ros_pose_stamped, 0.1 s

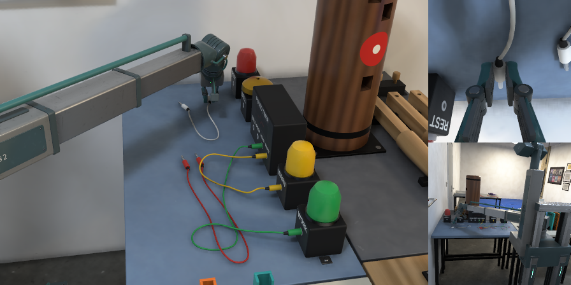R 702 744 41, 1 42 -91, -100 2 0, 13. Base. Camera 470 -678 792, 15 83 -54, 99 -17 1
pose: {position: {x: 0.7025, y: 0.7440, z: 0.0410}, orientation: {x: -0.683, y: 0.697, z: 0.152, w: 0.156}}
gripper: {position: 0.0126}
base: {forward: 0.0000, left: 0.0000, turn_left: 0.000}

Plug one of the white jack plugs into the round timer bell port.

pose: {position: {x: 0.7025, y: 0.7212, z: 0.0770}, orientation: {x: -0.620, y: 0.754, z: 0.137, w: 0.169}}
gripper: {position: 0.0000}
